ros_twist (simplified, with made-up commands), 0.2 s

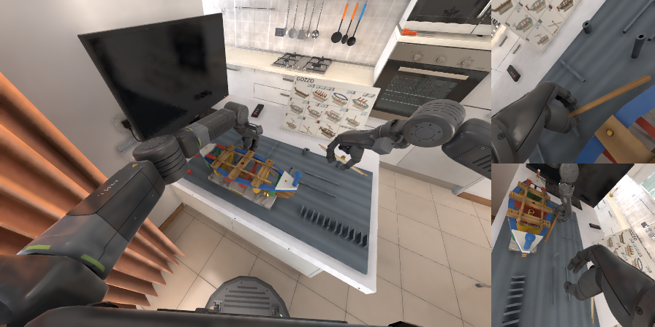R 435 -267 1114, 0 0 -100, 84 55 0, 24, tips 15 27 124, 24 66 125, 6 66 125, -10 40 66, -22 39 60. L 625 17 968, -20 16 -97, -73 63 26, 8, tips 15 -35 124, 23 -57 125, 6 -58 125, -10 -42 56, -22 -42 51. Base. Head 3 47. Camera 73 1 1485, 68 4 -73, 5 -100 0

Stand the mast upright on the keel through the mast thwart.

right_twist: {linear: {x: 0.000, y: 0.000, z: 0.000}, angular: {x: 0.00, y: 0.00, z: 0.00}}
right_gripper: {position: 0.023}
right_thumb: {thumb_x: 0.000, thumb_y: 0.000, thumb_z: 0.000}
right_index: {index_x: 0.000, index_y: 0.000, index_z: 0.000}
right_middle: {middle_x: 0.000, middle_y: 0.000, middle_z: 0.000}
right_ring: {ring_x: 0.000, ring_y: 0.000, ring_z: 0.000}
right_little: {little_x: 0.000, little_y: 0.000, little_z: 0.000}
left_twist: {linear: {x: 0.000, y: -0.002, z: 0.172}, angular: {x: -0.08, y: -0.14, z: 0.00}}
left_gripper: {position: 0.000}
left_thumb: {thumb_x: 0.000, thumb_y: 0.000, thumb_z: 0.000}
left_index: {index_x: 0.000, index_y: 0.000, index_z: 0.000}
left_middle: {middle_x: 0.000, middle_y: 0.000, middle_z: 0.000}
left_ring: {ring_x: 0.000, ring_y: 0.000, ring_z: 0.000}
left_little: {little_x: 0.000, little_y: 0.000, little_z: 0.000}
cmd_vel: {linear: {x: 0.000, y: 0.000}, angular: {z: 0.00}}
head: {pan: 0.00, tilt: 0.00}
